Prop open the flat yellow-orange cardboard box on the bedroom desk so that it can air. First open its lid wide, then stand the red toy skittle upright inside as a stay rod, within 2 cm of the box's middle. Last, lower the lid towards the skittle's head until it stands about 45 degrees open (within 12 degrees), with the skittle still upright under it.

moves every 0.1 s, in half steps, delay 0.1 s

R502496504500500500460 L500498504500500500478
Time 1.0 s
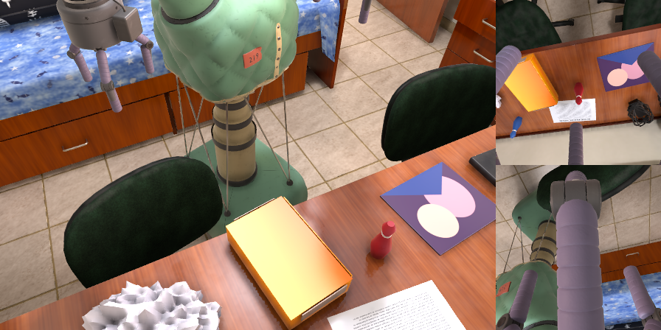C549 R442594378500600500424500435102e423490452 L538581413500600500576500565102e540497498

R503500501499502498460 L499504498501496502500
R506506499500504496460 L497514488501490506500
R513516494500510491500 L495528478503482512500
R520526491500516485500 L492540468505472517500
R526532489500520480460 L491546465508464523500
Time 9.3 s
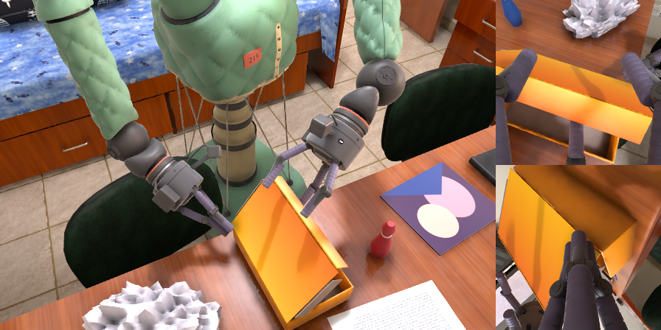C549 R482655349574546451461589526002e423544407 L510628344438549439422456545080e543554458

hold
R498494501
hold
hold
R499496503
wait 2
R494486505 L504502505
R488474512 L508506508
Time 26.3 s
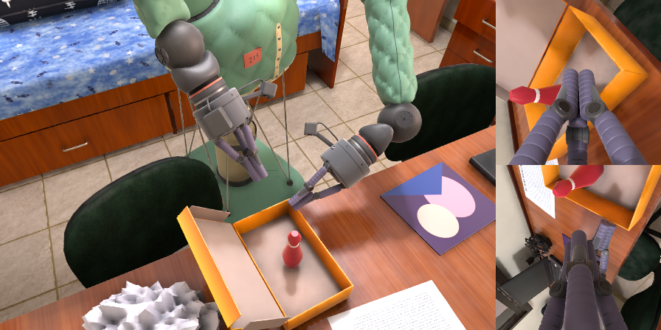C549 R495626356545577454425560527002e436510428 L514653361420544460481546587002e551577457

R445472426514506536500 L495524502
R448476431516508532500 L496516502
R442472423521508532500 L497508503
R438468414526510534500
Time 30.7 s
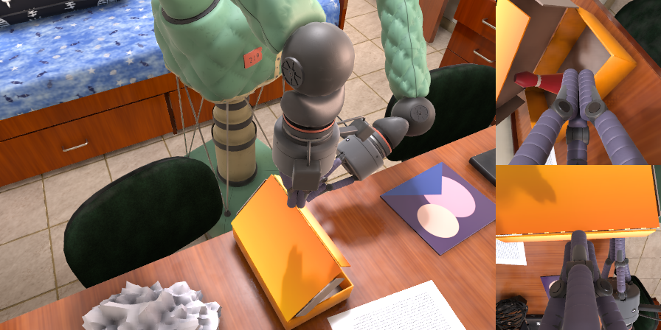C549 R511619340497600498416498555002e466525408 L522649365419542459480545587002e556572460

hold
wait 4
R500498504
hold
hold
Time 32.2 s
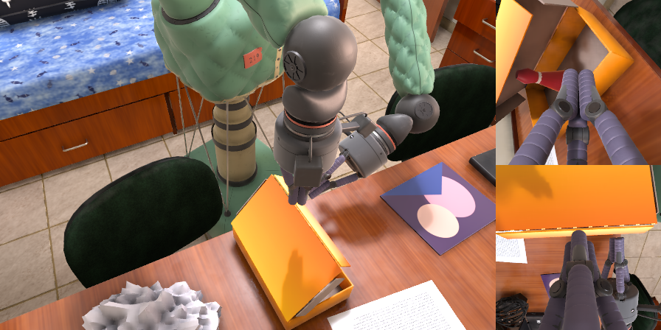C549 R511618340497600499416498555002e465524408 L523648365419542460480545587002e557571461

R491436528500500500540 L530458543500500500540
R489424534500500500540 L537450554500500500540e540436526
R489420534500500500540 L538448555500500500535
R491432528500500500540 L532456547
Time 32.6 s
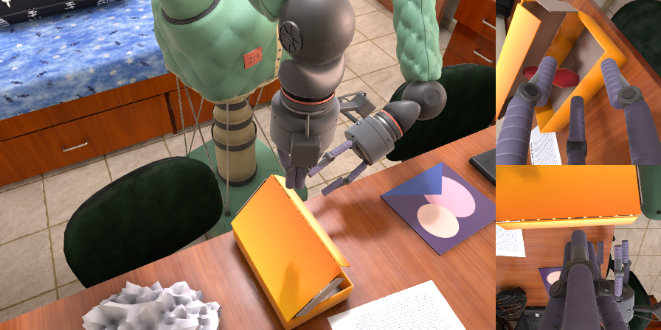C549 R510611343497600499416498555006e463519411 L526643371419542459480545587055e561563464

R494448520500500500540 L524466535
R496470515500500500531
L505488511
hold
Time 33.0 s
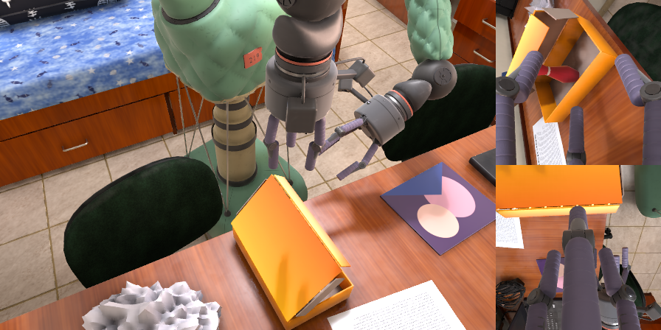C549 R509602347497600498416499555060e460513415 L531638377419542459480545587070e566555468

hold
hold
hold
hold
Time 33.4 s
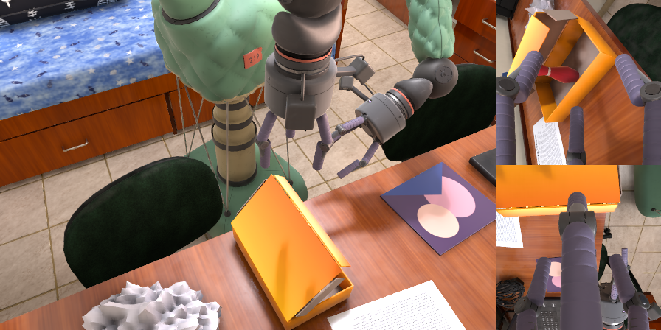C549 R509601347497600498416498555070e460513415 L531637377419542459480545587070e566555468

hold
hold
hold
hold
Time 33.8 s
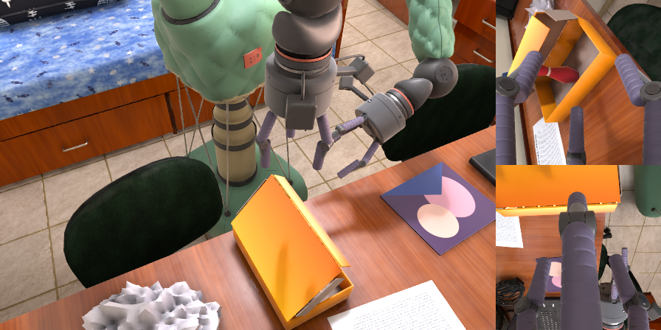C549 R509601347497600498416498555070e460513415 L531637377419542459480545587070e566555468

hold
hold
hold
hold
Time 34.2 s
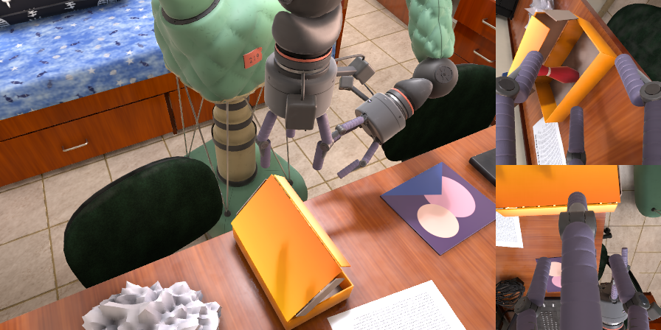C549 R509601347497600498416498555070e460513415 L531637377419542459480545587070e566555468

done
